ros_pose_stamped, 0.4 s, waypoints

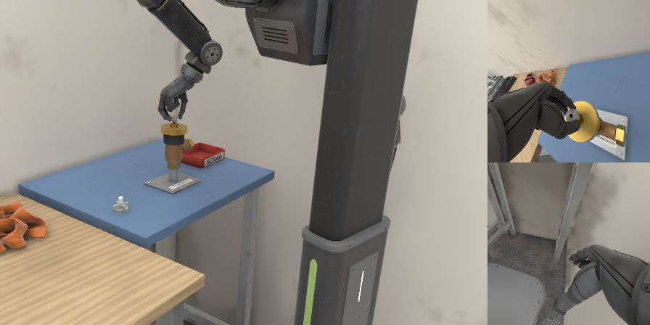R 106 -243 634, -7 36 -93, 98 -15 -13, 81, tips 13 -10 103, 18 89 104, 3 90 105, -11 90 102, -24 88 86. L 434 79 1019, -3 -8 -100, -45 -89 9, 16, tips 14 -25 104, 20 -53 105, 5 -53 104, -8 -36 47, -18 -35 43. Base. Camera -701 930 1402, 67 -66 -34, -69 -72 6
right_pose: {position: {x: 0.1062, y: -0.2431, z: 0.6342}, orientation: {x: -0.752, y: -0.632, z: -0.091, w: 0.166}}
right_gripper: {position: 0.0806}
right_thumb: {thumb_x: 0.0126, thumb_y: -0.0104, thumb_z: 0.1033}
right_index: {index_x: 0.0177, index_y: 0.0890, index_z: 0.1043}
right_middle: {middle_x: 0.0033, middle_y: 0.0896, middle_z: 0.1053}
right_ring: {ring_x: -0.0105, ring_y: 0.0899, ring_z: 0.1022}
right_little: {little_x: -0.0236, little_y: 0.0879, little_z: 0.0857}
left_pose: {position: {x: 0.4340, y: 0.0790, z: 1.0190}, orientation: {x: 0.972, y: -0.232, z: -0.004, w: 0.044}}
left_gripper: {position: 0.0164}
left_thumb: {thumb_x: 0.0141, thumb_y: -0.0245, thumb_z: 0.1036}
left_index: {index_x: 0.0203, index_y: -0.0535, index_z: 0.1055}
left_middle: {middle_x: 0.0045, middle_y: -0.0535, middle_z: 0.1044}
left_ring: {ring_x: -0.0084, ring_y: -0.0360, ring_z: 0.0468}
left_little: {little_x: -0.0183, little_y: -0.0350, little_z: 0.0428}
base: {forward: 0.0000, left: 0.0000, turn_left: 0.000}

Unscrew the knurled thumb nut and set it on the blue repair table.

right_pose: {position: {x: 0.1057, y: -0.2424, z: 0.6348}, orientation: {x: -0.751, y: -0.633, z: -0.091, w: 0.165}}
left_pose: {position: {x: 0.4328, y: 0.0804, z: 1.0299}, orientation: {x: 0.978, y: -0.205, z: -0.008, w: 0.041}}
left_gripper: {position: 0.0016}
left_thumb: {thumb_x: 0.0138, thumb_y: -0.0313, thumb_z: 0.1027}
left_index: {index_x: 0.0192, index_y: -0.0449, index_z: 0.1029}
left_middle: {middle_x: 0.0055, middle_y: -0.0510, middle_z: 0.1043}
left_ring: {ring_x: -0.0086, ring_y: -0.0361, ring_z: 0.0465}
left_little: {little_x: -0.0178, little_y: -0.0342, little_z: 0.0427}
base: {forward: -0.0002, left: -0.0002, turn_left: 0.000}
